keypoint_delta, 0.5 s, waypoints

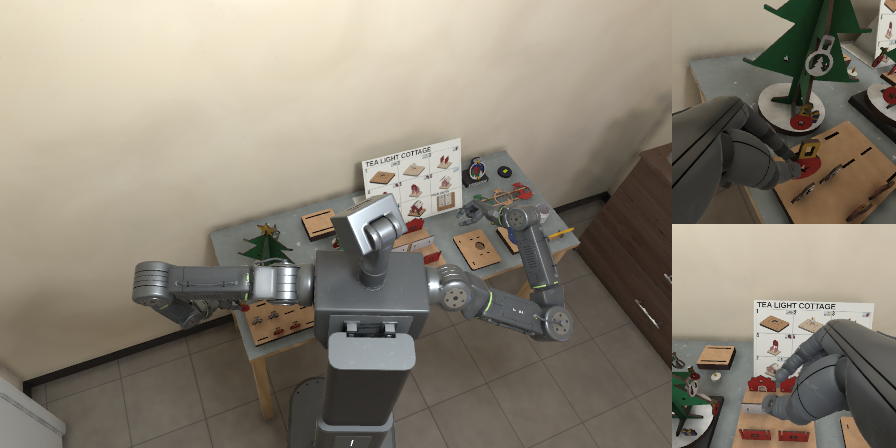R 449 1217 929, -64 77 -6, -9 0 100, 8, tips 12 25 105, 13 54 106, 5 37 62, -8 34 55, -18 33 50. L -236 1487 754, 75 66 -3, 11 -17 -98, 0, tips 12 -34 105, 14 -47 106, 6 -37 57, -9 -35 50, -18 -34 46. Base. Camera 2436, 4 80 59, 100 -5 0

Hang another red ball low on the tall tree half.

R500500501500500499500500499t500500500i500501500m500500499r500500500l500500500 L483398699485502454492505454t502493498i501507498m500500500r500500500l500500500
